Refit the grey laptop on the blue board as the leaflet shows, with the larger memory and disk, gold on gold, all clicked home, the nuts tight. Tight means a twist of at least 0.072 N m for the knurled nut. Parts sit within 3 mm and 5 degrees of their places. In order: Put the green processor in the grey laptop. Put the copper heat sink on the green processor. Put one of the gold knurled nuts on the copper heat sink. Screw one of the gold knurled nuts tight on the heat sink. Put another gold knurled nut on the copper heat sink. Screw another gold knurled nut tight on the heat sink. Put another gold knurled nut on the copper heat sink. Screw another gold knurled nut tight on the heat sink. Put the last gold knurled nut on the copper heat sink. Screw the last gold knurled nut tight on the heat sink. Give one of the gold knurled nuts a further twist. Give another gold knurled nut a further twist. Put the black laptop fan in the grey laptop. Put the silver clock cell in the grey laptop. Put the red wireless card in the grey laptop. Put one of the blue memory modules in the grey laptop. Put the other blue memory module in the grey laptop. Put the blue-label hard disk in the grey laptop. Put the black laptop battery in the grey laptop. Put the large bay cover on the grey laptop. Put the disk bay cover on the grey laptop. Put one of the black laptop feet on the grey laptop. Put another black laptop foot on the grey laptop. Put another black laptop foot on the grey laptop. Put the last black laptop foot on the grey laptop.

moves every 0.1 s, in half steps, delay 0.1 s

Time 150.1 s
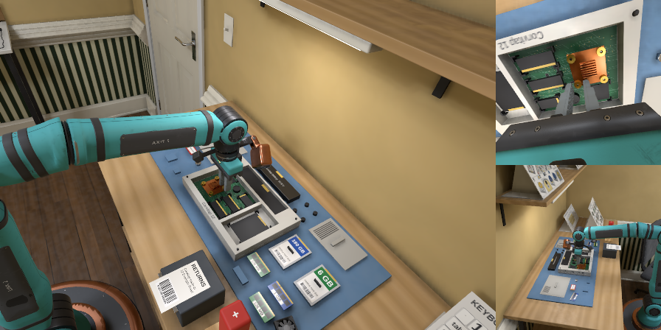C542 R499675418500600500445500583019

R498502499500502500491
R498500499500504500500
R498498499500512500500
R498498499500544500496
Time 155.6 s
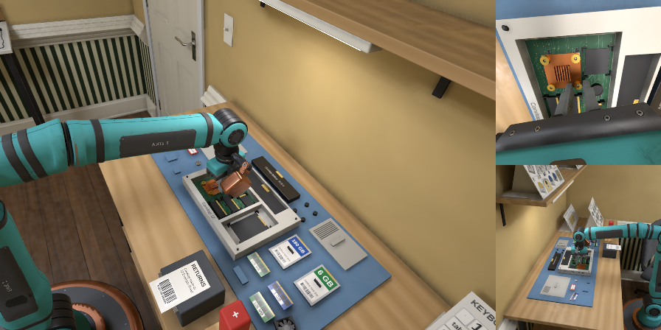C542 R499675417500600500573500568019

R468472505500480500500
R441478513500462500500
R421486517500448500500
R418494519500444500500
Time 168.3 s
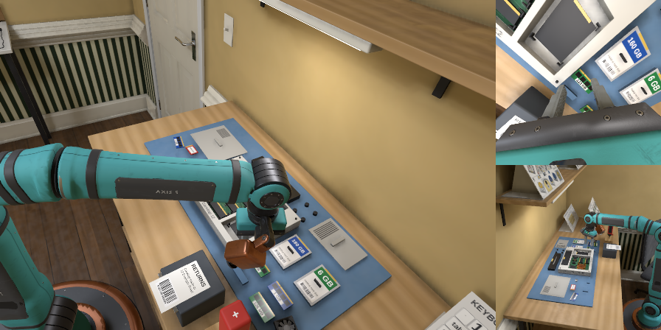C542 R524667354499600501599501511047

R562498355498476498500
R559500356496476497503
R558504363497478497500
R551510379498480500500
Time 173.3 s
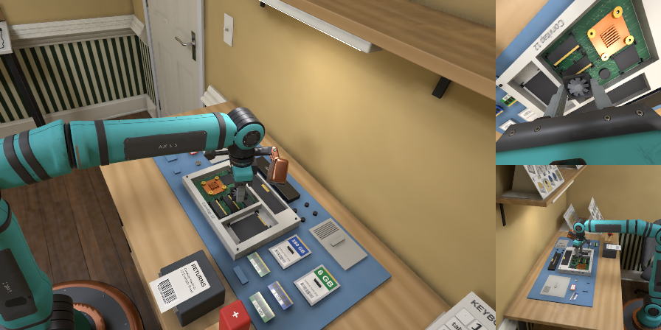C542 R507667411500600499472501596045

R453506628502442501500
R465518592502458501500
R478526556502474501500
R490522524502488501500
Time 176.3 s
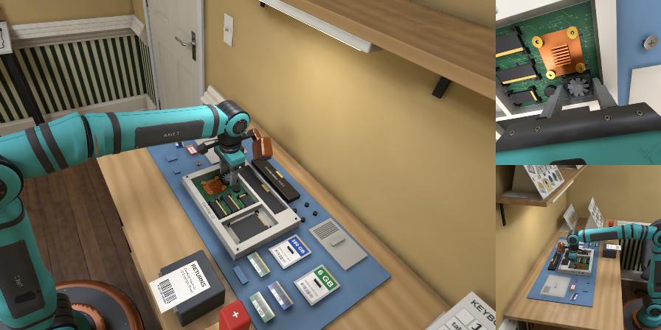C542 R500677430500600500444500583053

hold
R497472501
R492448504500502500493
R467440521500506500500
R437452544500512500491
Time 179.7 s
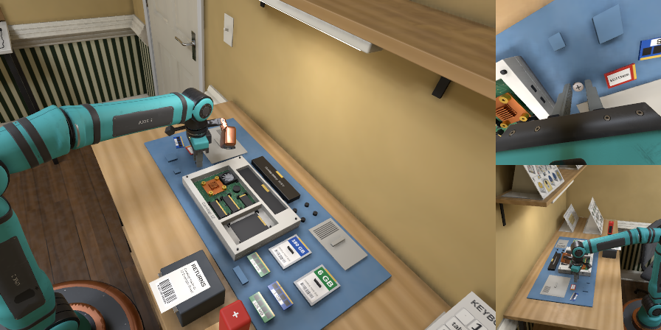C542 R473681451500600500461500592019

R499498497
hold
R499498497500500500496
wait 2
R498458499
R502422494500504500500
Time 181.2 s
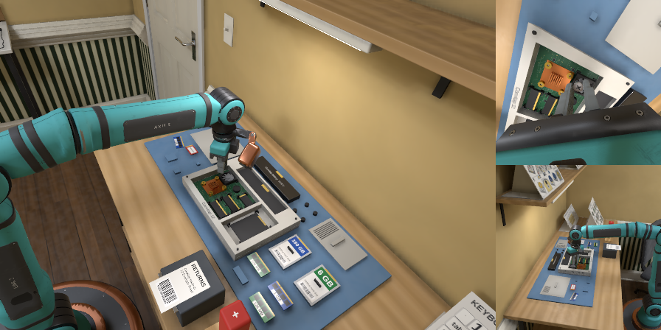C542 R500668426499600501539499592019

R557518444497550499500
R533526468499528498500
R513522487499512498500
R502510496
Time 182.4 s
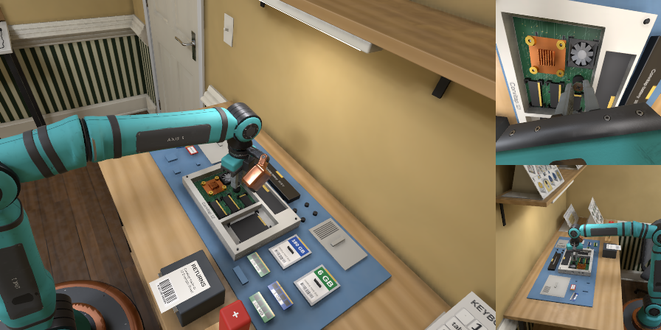C542 R508673419500600500559500581019

R497518500
R497508500
hold
hold
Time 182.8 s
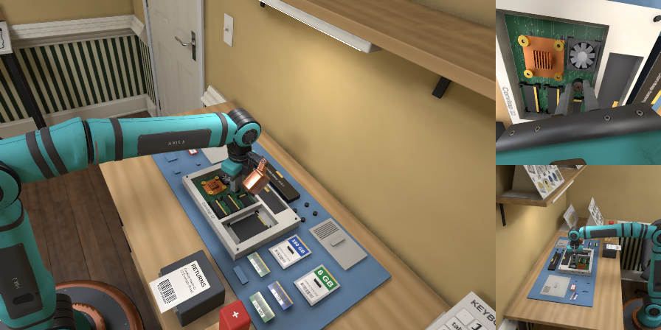C542 R508676419500600500559500581019

R497498500500500500510
R497496500500500500506
R497492500
R497486500
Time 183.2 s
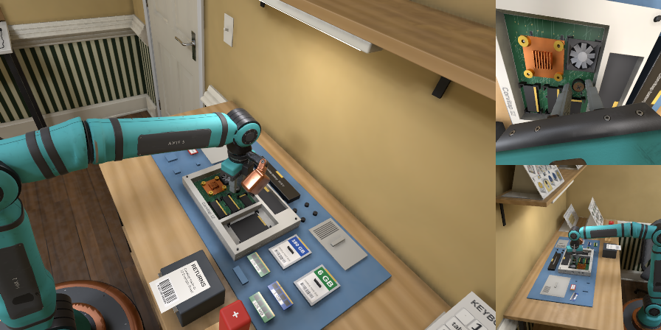C542 R508676419500600500559500581025

hold
hold
hold
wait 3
R499496498500500500482
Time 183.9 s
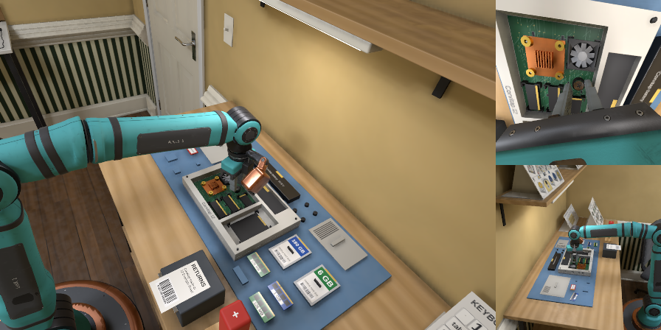C542 R508675419500600500559500581025

hold
hold
R497498500
R497500500
R497502500
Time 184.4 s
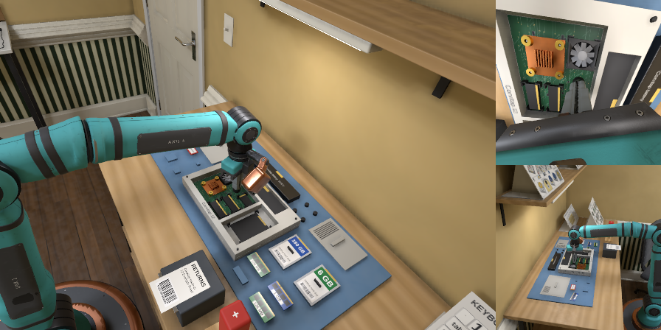C542 R508675419500600500559500581003

R499504498
R499508498
R497510500
R497510500
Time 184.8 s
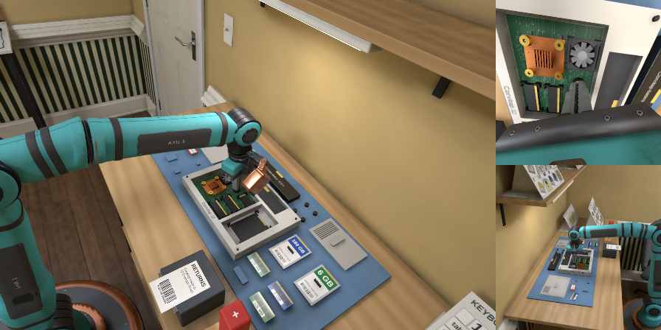C542 R508676419500600500559500581003

R497514500
R497518500
R497520500
hold
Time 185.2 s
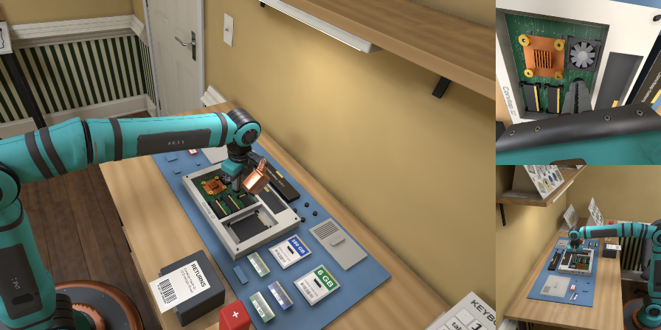C542 R508676419501600500559499581003

hold
R498488501
R494458505498502501507
R469444533500506500500
R439444562500514500507
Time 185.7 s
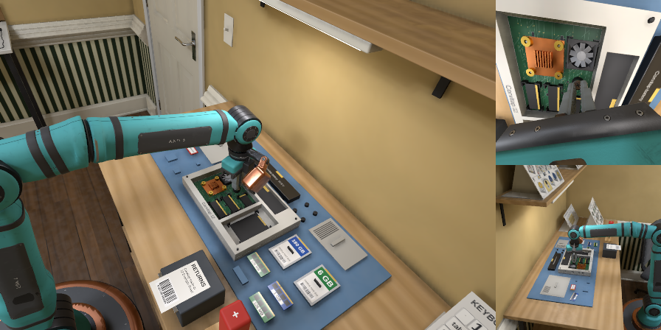C542 R507671421500600500560500580010

R413466591500520500500
R403484606500522500507
R398494612500524500500
R397498612501524501507
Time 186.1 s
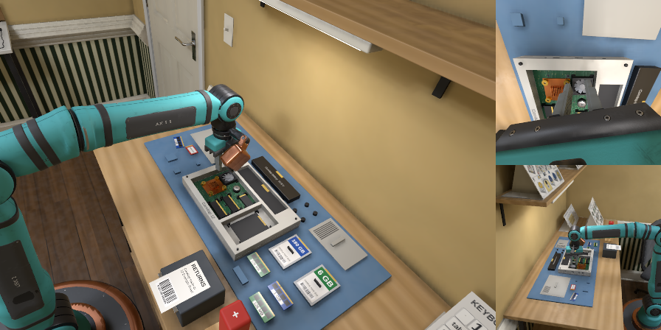C542 R491667438501600499570500571024

R396498613501524501500
R397498612501524501506
R405502605502522501500
R416508594502520501500
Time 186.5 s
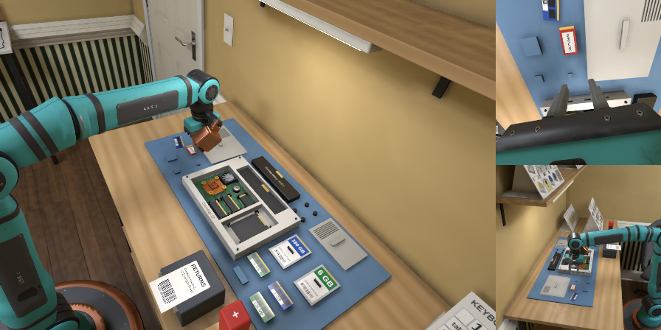C542 R473667458501600499580500560037

R439520567502514501500
R464528538502508501500
R484524513
hold
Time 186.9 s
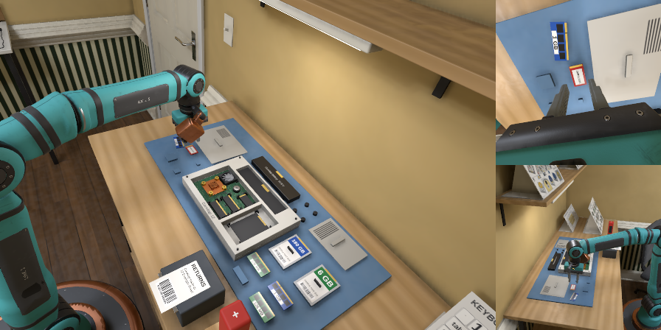C542 R465672467500600499584500555037

hold
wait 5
R501498498
hold
hold
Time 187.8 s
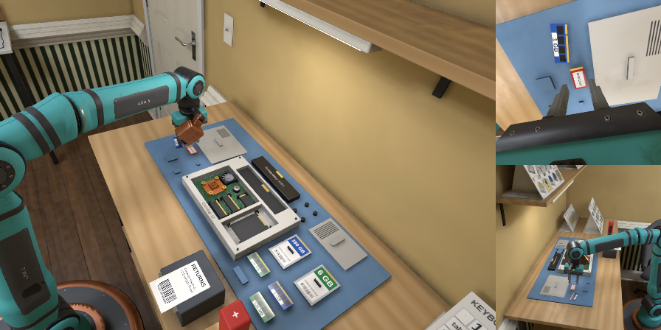C542 R465672467500600500584500555037

hold
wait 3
R498510499
R499524502500502500500
R499534502
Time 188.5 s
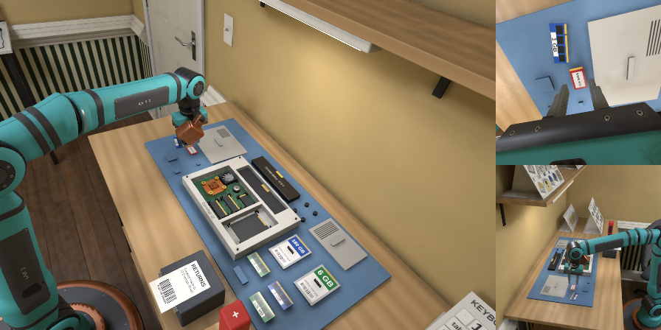C542 R465674467500600500584500554037

R500536500
R499528497
R499520497
R498512499
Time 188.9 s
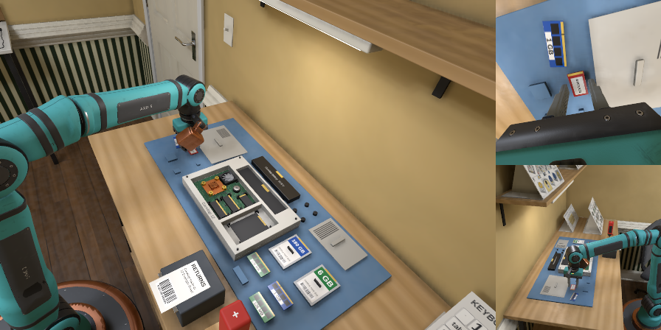C542 R465680467500600500584500554037

R498506499
hold
hold
hold
R501498498500500500486
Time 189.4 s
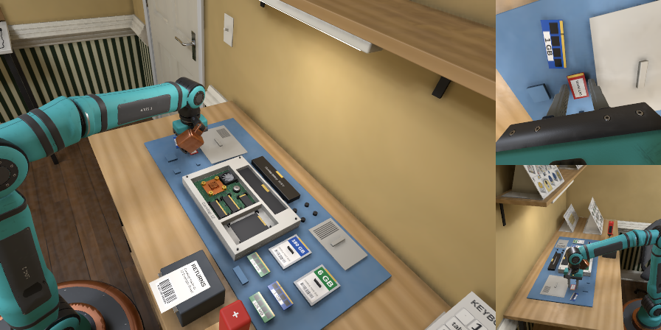C542 R465681467500600500584500554037

hold
hold
R498498499
hold
R498498499500500500492
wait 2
R499478497
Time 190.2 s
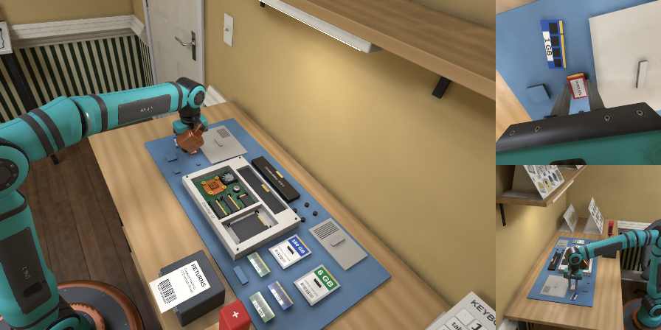C542 R465681468500600500584500554029

R502458494
R518432476
R537424453
R565440420
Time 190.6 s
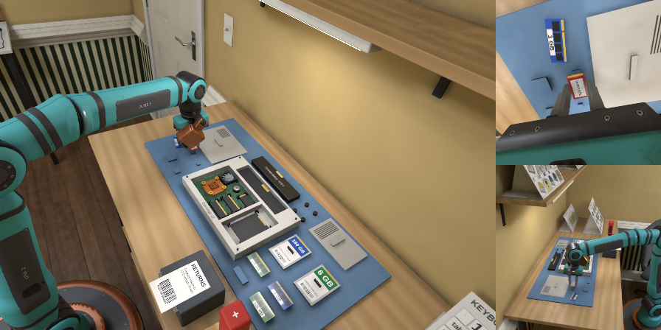C542 R468672464500600500584500554029

R584468395
R598490382
R601498377499498497500
R601498375
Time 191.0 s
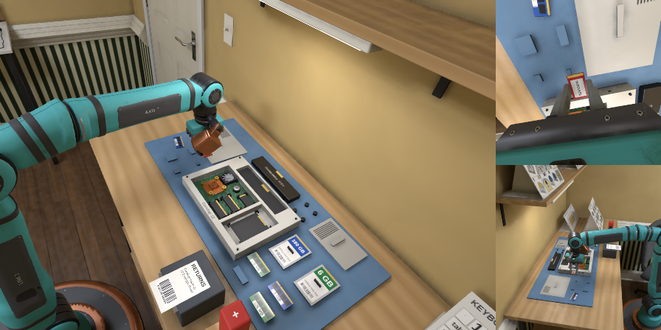C542 R484668445499600500584500554029

R600498374
R601498375498500499500
R601500378
R595502383
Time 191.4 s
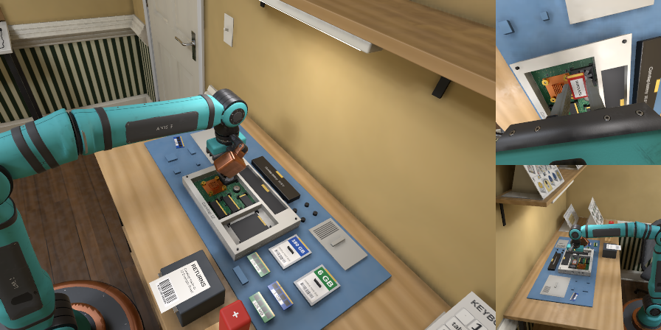C542 R502668423499600501584500555029

R586506394
R563516422
R538526451
R517522478
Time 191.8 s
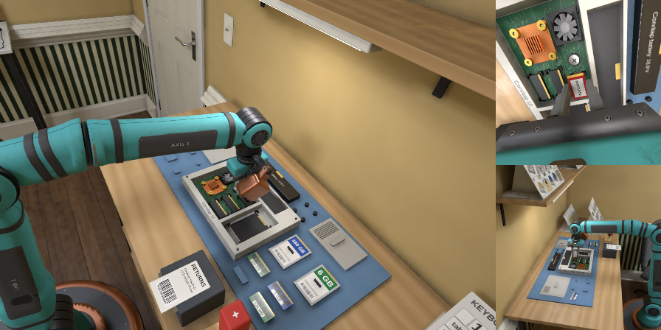C542 R515671408499600500584500555029

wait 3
R496498499
hold
R494498501
R494498501
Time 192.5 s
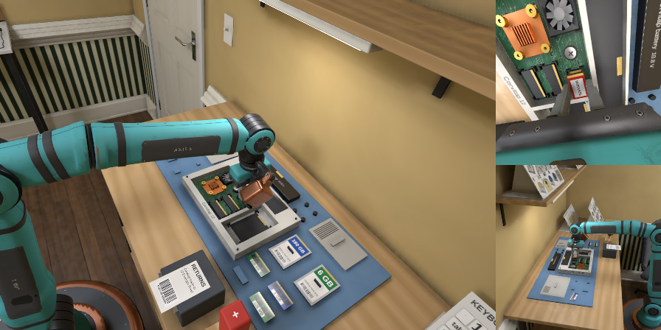C542 R516672407500600500584500555029

hold
hold
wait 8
R500508500
R500520500
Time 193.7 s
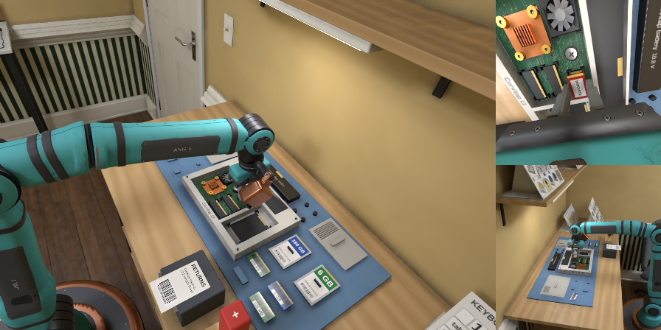C542 R515672407500600500584500555029

R500522500
R497516501
R497510501
R496510499
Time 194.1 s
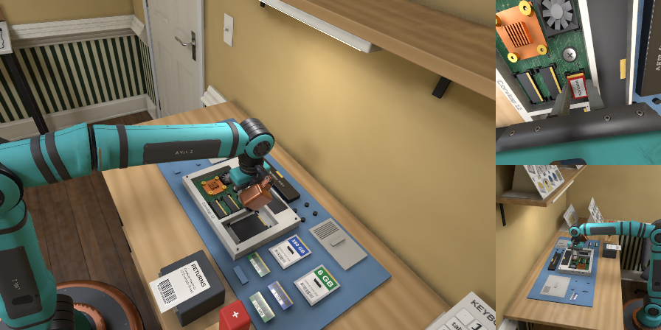C542 R516676407500600500584500555029

R497510501
R498512499
hold
hold
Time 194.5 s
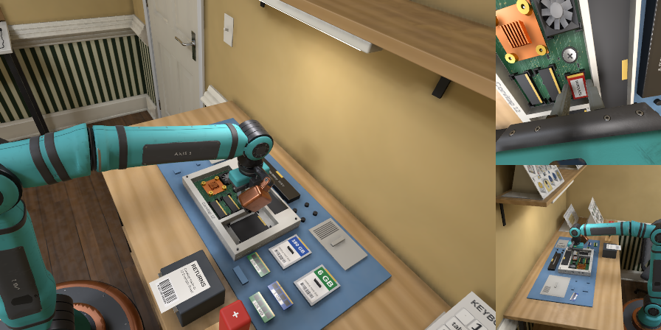C542 R516677407501600500584499555029

R497504501
R497498501499500502510
R497496501500500500504
hold
R498496499500500500500
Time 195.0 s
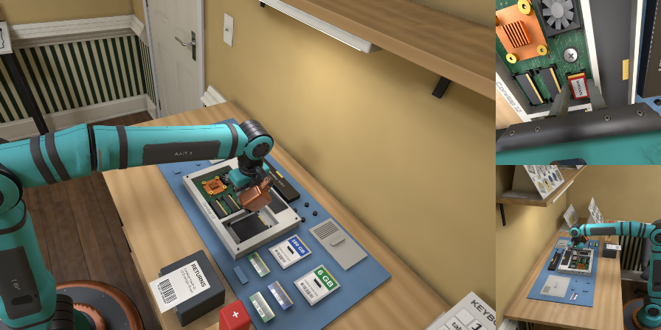C542 R516677407500600500584500555033

hold
hold
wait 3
R497472501
R499450494500496500506
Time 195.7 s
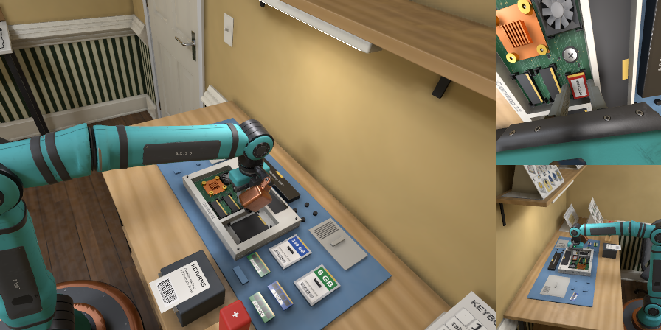C542 R516677407500600500584500555033

R509442461500476500500
R520450422500452500508
R533470386500430500500
R537486368500418500508
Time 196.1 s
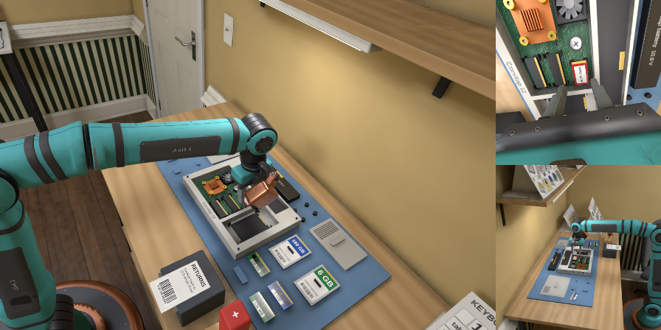C542 R518668399500600500572500569046

R540496360500414500500
R540498358499412498508
R540498358499412498500
R540498357499412498507
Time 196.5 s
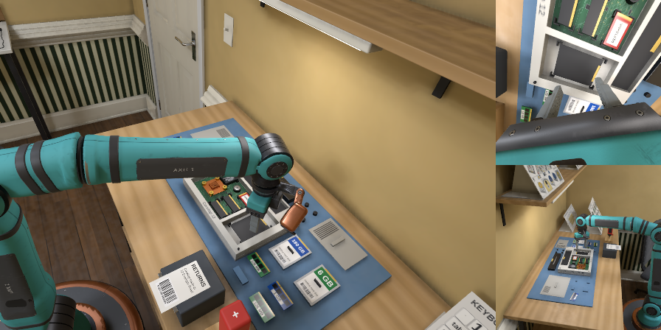C542 R526667374500600501527500596062

R539500358500412498500
R540500359498414498506
R536502368498418498500
R532506384498428500500
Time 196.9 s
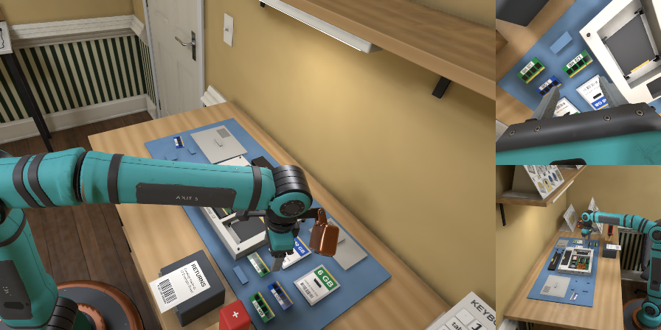C542 R533667349500600501473499596075

R522518417498450499500
R512526452498472499500
R502522480498488499500
hold
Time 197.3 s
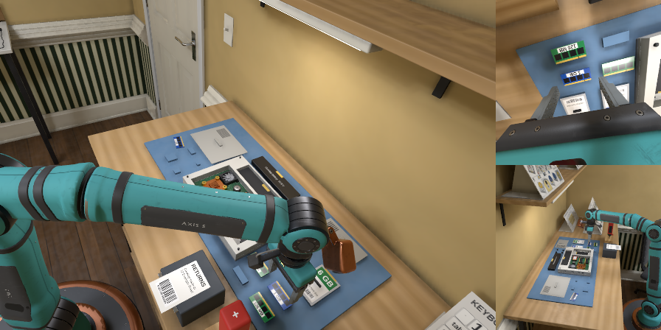C542 R537671336500600500446500584075

hold
hold
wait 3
R499510502
R499524502
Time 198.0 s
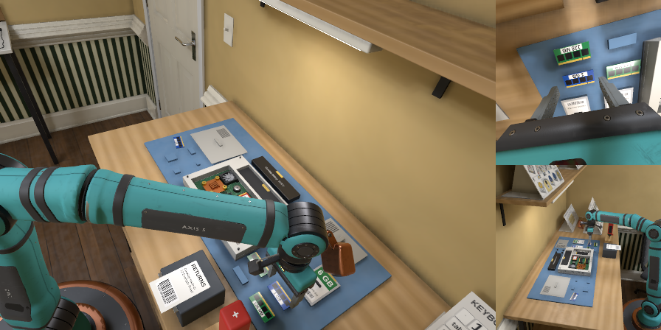C542 R537672335500600500446500584075

R499534502
R497536501
R497528501
R497520501
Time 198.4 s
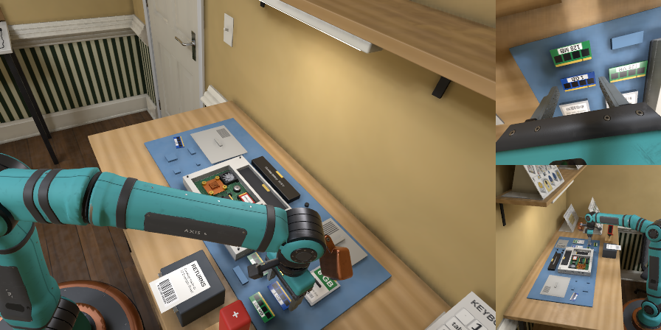C542 R537678336500600500446500584075

R497512501
hold
R498502499
hold
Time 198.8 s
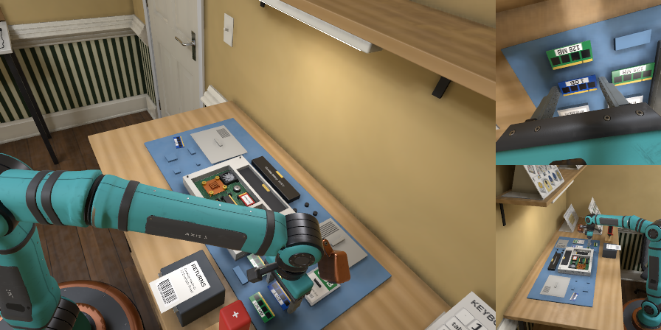C542 R537681336500600500446500584075

hold
hold
R497496501500500500486
hold
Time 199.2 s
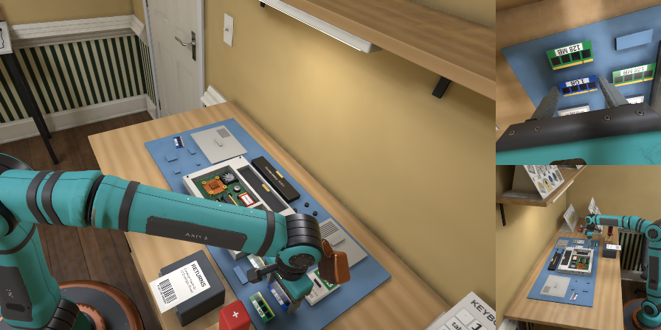C542 R537681336500600500446500584073

hold
hold
hold
R497498498500500500492
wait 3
R497478501
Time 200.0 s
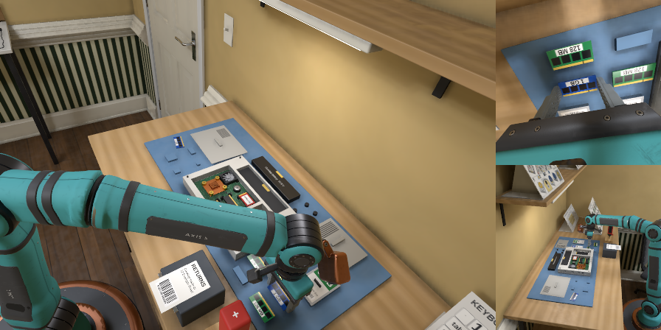C542 R537681335500600500446500584067

R495456504
R483432522
R465424546
R443440580
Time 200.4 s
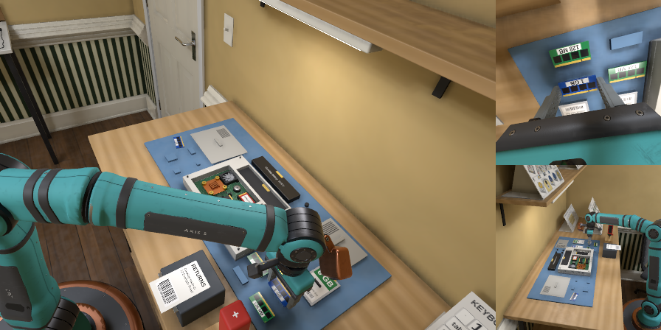C542 R536673338500600500446500584067

R425466604
R414488621
R411494626
R411498625
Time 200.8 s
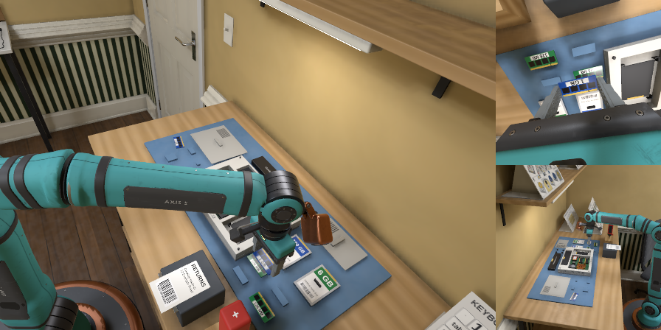C542 R523668356500600499446501584067

R411498625503498499500
R411498626
R412498624
R417502618
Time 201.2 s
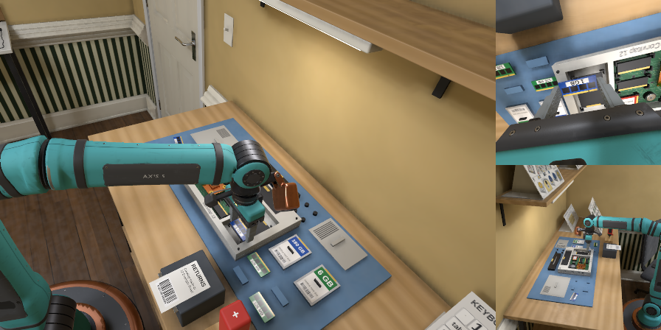C542 R508667378501600499445501583067

R425506606
R445516576
R465524546
R484520521
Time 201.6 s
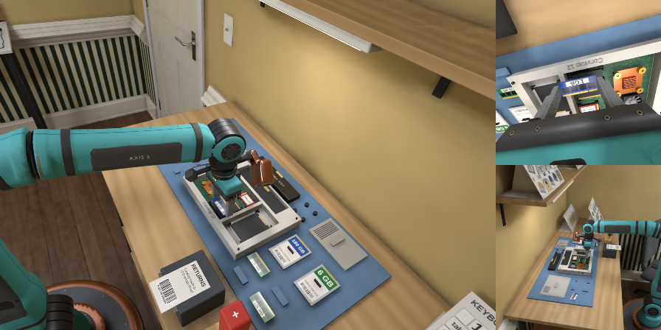C542 R496670396501600499445501583067

R493510507
hold
hold
hold
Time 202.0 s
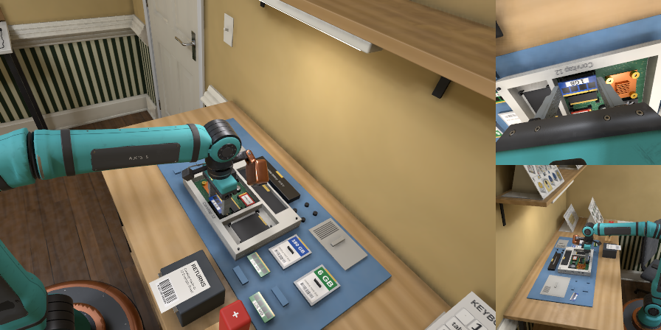C542 R495672397500600500445500583067

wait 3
R500510500
R502522501
R502526501
R500518500
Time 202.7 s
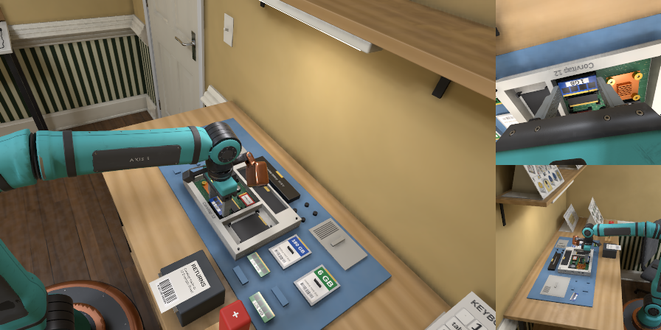C542 R496675397500600500445500583067

hold
hold
hold
R497498501500500500510
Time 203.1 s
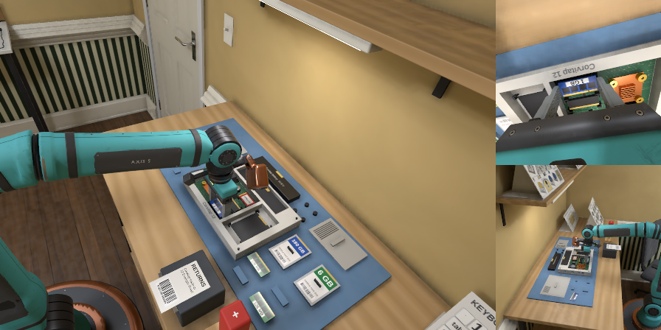C542 R496676397500600500445500583067

R497496501500500500504
R498492499
R498488499
R497488501
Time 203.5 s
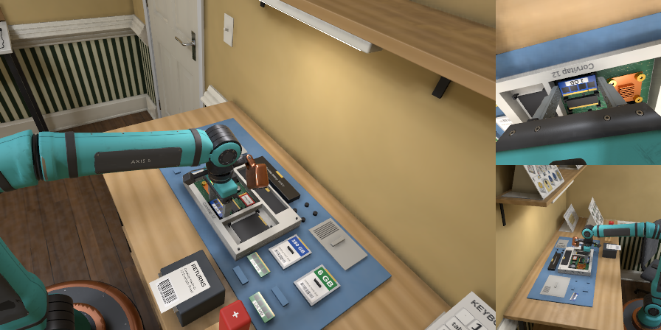C542 R495675398500600500445500583071

hold
hold
hold
R498498499500500500473
hold
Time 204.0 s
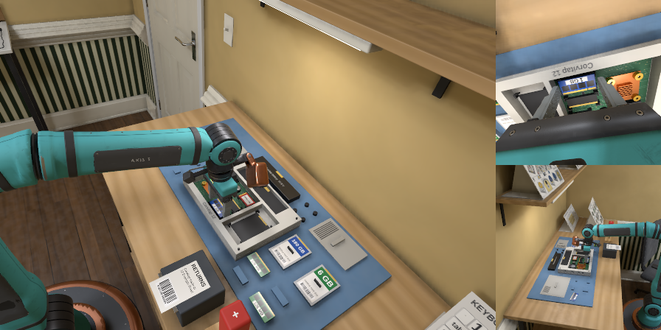C542 R495675398500600500445500583071

hold
hold
hold
R497500498
R497504498
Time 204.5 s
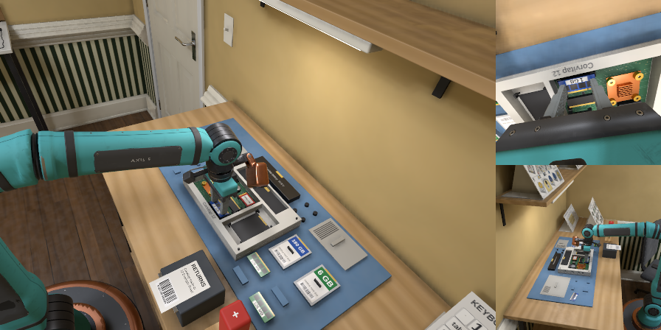C542 R495675398500600500445500583044

R497506498
R498508499
R498508499
R498512499
